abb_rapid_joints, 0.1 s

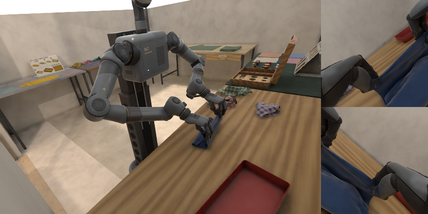R joints 22 59 -70 119 -23 -55 93, 504 -119 868, 34 5 -94, 93 13 35, 0, tips 17 38 123, 24 51 125, 6 50 124, -13 48 121. L joints 23 50 -71 118 -23 -65 90, 494 78 872, 34 -3 -94, -94 6 -34, 0, tips 16 -37 124, 24 -50 125, 6 -49 124, -13 -47 121. Torso joints 706. Base. Camera 749 -716 1379, -58 66 -47, 78 61 -11
T_ROB_R: MoveAbsJ [22.5,59.1,-70.4,118.6,-22.6,-54.7,93.1], vmax, fine, tool0;
T_ROB_R: g_MoveTo 0.0;
T_ROB_R: Set_thumb [17.0,37.9,123.4];
T_ROB_R: Set_index [23.9,51.5,125.1];
T_ROB_R: Set_middle [5.6,50.3,124.5];
T_ROB_R: Set_ring [-12.6,47.8,121.1];
T_ROB_L: MoveAbsJ [22.6,49.8,-71.3,118.2,-22.9,-65.2,90.5], vmax, fine, tool0;
T_ROB_L: g_MoveTo 0.0;
T_ROB_L: Set_thumb [16.2,-36.6,123.8];
T_ROB_L: Set_index [23.7,-49.8,124.7];
T_ROB_L: Set_middle [5.6,-48.6,124.3];
T_ROB_L: Set_ring [-12.6,-47.3,121.0];
Set_torso [706.1];
Set_base [0.0,0.0,0.0];

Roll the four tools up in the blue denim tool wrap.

T_ROB_R: MoveAbsJ [20.5,60.0,-70.0,118.2,-27.3,-52.5,95.3], vmax, fine, tool0;
T_ROB_R: Set_thumb [20.0,63.2,112.3];
T_ROB_R: Set_index [22.9,34.9,117.8];
T_ROB_R: Set_middle [5.6,43.0,120.5];
T_ROB_R: Set_ring [-12.7,47.7,121.1];
T_ROB_L: MoveAbsJ [20.7,49.0,-72.0,118.3,-27.8,-66.7,92.4], vmax, fine, tool0;
T_ROB_L: Set_thumb [20.2,-64.4,111.4];
T_ROB_L: Set_index [22.7,-32.5,116.7];
T_ROB_L: Set_middle [5.6,-41.8,120.6];
T_ROB_L: Set_ring [-13.1,-48.0,121.0];
